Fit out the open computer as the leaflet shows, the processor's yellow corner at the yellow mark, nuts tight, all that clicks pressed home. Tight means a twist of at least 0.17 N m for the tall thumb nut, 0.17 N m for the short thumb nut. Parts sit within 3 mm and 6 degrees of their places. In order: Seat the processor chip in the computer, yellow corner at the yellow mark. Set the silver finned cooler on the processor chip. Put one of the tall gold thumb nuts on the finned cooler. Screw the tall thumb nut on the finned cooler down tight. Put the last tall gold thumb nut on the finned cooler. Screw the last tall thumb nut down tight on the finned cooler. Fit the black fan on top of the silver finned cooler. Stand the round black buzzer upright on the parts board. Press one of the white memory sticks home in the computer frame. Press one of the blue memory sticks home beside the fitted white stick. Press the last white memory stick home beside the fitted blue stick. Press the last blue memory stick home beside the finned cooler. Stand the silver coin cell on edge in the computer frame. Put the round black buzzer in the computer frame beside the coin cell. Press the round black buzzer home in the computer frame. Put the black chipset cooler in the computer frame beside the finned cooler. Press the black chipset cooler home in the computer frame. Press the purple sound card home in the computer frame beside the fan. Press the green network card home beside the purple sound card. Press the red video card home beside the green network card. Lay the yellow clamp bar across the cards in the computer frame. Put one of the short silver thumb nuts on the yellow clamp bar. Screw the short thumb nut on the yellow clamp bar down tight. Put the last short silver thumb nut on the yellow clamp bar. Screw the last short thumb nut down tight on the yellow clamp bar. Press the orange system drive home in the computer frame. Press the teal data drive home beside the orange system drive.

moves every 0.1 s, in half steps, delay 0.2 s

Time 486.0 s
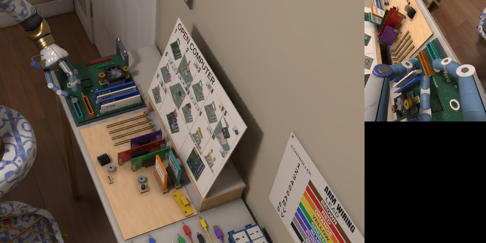C552 R436858559555558440461581542029t500477647i520511647m481511647e375757556

R502506499491500492500
R500506500492500491500
R500506500492500491500
R502508499491500492500
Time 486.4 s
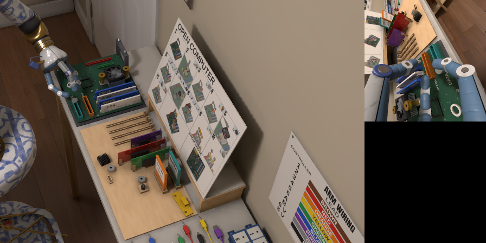C552 R436859559559549436467587536030t500477647i520512647m481511647e373762559

R502510499491500492500
R502508499491500492500
R502508499492500491500
R502508499492500491500e486530515
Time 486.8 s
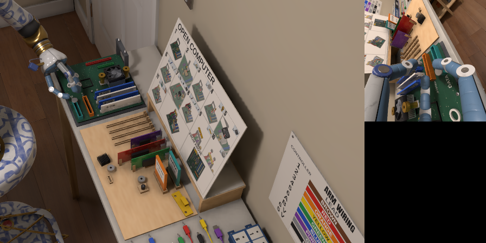C552 R436861558562541433472591530030t500477647i520512647m481511647e371768563

R500510500491500492500e485530513
R500508500492500494500
R502506499495500494500
R502504499497500497500
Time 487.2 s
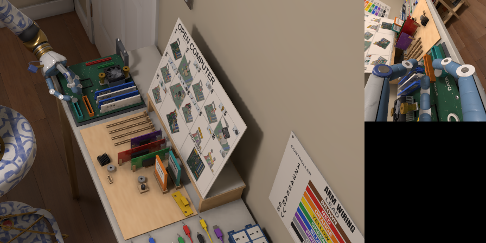C552 R436862558564533431478594525030t500477647i520512647m481511647e369775566

hold
hold
hold
R502506499499500498500
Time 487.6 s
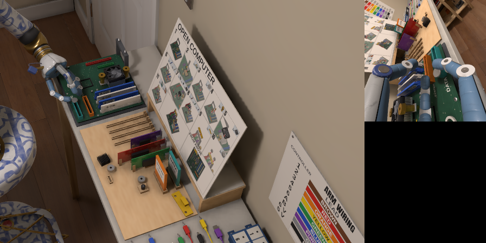C552 R436863558565531430480595523030t500477647i520512647m481511647e369776566

R500512497
R500512497
R499510498
R500510500
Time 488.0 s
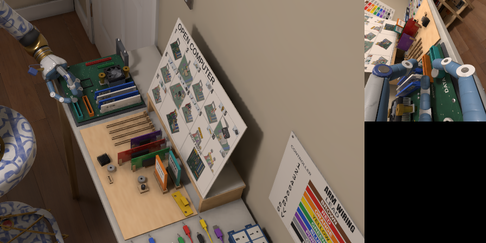C552 R437865558565530430480596522030t500477647i520512647m481511647e369778567

R500510500
R500508500
R500506500
hold
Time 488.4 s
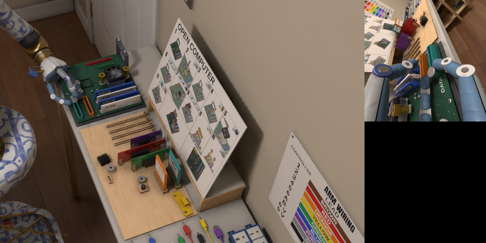C552 R436867558565530430480596522030t500477647i520512647m481511647e369780568

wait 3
Rt500503500i497498500m503498500
Rt500502499i498498499m502498499
Rt500506498i493496497m507496497
Rt500501500i499500500m501500500
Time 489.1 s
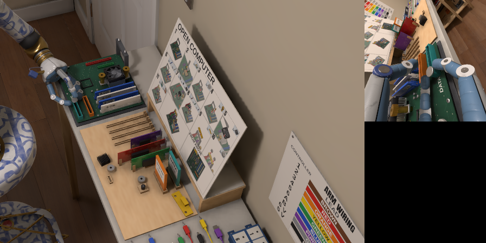C552 R436867558565530430480595522026t500479647i518510647m482510647e369780568

Rt500503499i496498499m504498499
Rt500503499i494497498m506497498
hold
Rt500503499i494497497m506497497
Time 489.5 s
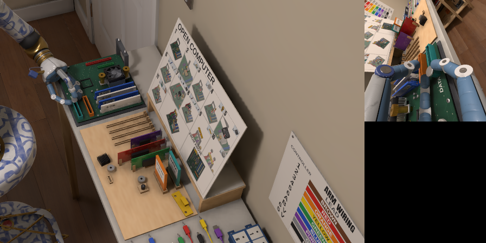C552 R436867558565530430480595522020t500482645i516509646m484508646e369780568

hold
hold
Ri494499498
R500496500
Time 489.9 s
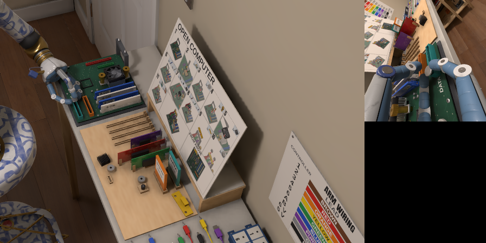C552 R436867558565530430480595522017t500485644i516507645m484506645e369780568

R498488501
R495480507502500499500
R489476515506502498500
R484480519516504494500
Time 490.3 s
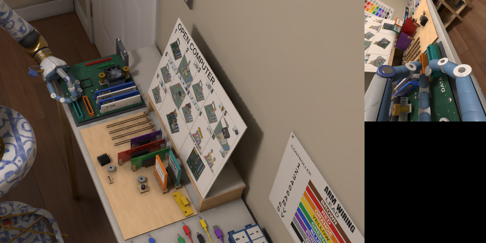C552 R436865559565530430480595523017t500485644i516507645m484506645e368778567

R487486519529506491500
R492492518541510489500
R493496517545514488500
R493496517546514489500
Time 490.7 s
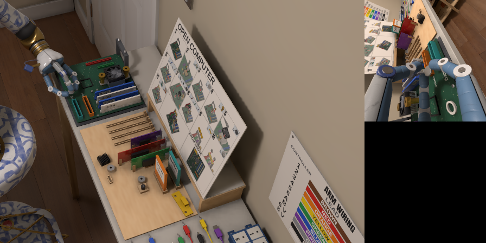C552 R433862563564539434487590542017t500485644i516507645m484506645e367772564

R493496517545514490500
R495496515545516490500
R493498514543518492500
R495496515543520492500
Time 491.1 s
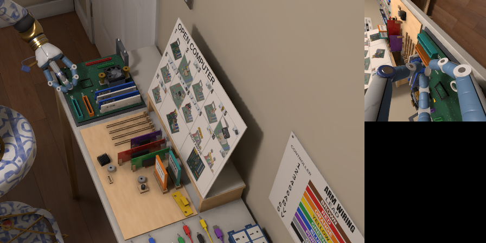C552 R432862566561555443500572570017t500485644i516507645m484506645e365764560

R495496515543522495500
R495498515543522495500
R495498512541522496500e492474478
R493496514541524496500
